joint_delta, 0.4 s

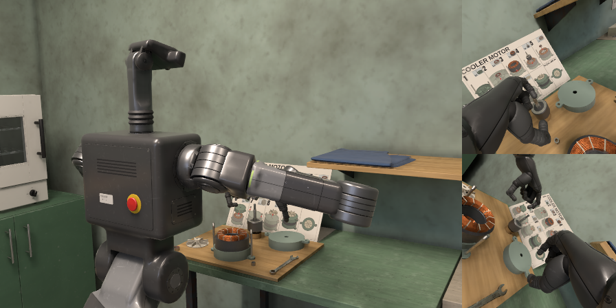R joints 57 67 -69 129 34 -41 31, 451 -176 177, 43 5 -90, 66 67 35, 28, tips 15 17 124, 15 76 125, 7 43 74, -10 41 66, -21 39 60. L joints 48 29 -51 109 33 -65 50, 518 27 167, 14 -35 -93, -94 24 -24, 31, tips 16 -15 108, 16 -79 111, 6 -44 74, -10 -40 66, -21 -40 59. Torso joints 322. Base. Camera -832 -853 595, 82 56 -15, 56 -83 -2

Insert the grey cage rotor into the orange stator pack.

R500500500500501500500500t500500500i500500500m500500499r500500500l500500499 L556431526352530480551482t501489497i502511495m500500500r500500499l500500500 B500500500
